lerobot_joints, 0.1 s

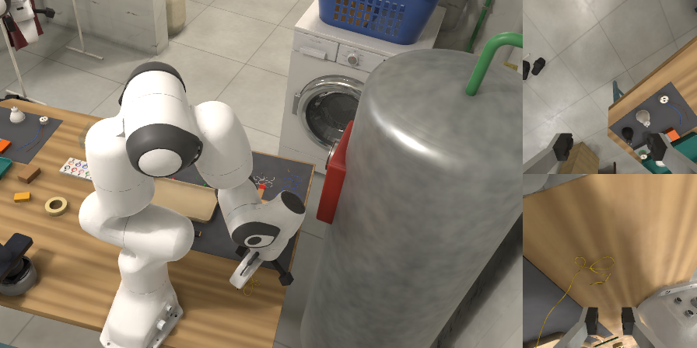R joints 0 -6 -61 168 -8 35 -130, 198 -579 78, -16 29 -94, -96 18 22, 25. L joints -64 67 85 97 -68 79 -188, 722 419 227, 6 -2 -100, -62 -79 -2, 80. Camera -525 -775 1218, 68 17 -72, 32 -95 7
{"right_j1.pos": -0.3, "right_j2.pos": -5.8, "right_j3.pos": -61.1, "right_j4.pos": 168.0, "right_j5.pos": -8.5, "right_j6.pos": 34.6, "right_j7.pos": -130.3, "right_grip.pos": 31, "left_j1.pos": -64.5, "left_j2.pos": 67.2, "left_j3.pos": 84.6, "left_j4.pos": 96.5, "left_j5.pos": -68.4, "left_j6.pos": 79.0, "left_j7.pos": -188.5, "left_grip.pos": 100}

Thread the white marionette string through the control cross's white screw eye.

{"right_j1.pos": -5.4, "right_j2.pos": -6.6, "right_j3.pos": -53.9, "right_j4.pos": 167.3, "right_j5.pos": -6.5, "right_j6.pos": 36.2, "right_j7.pos": -132.9, "right_grip.pos": 31, "left_j1.pos": -64.5, "left_j2.pos": 67.2, "left_j3.pos": 84.6, "left_j4.pos": 96.5, "left_j5.pos": -68.4, "left_j6.pos": 79.1, "left_j7.pos": -188.5, "left_grip.pos": 100}
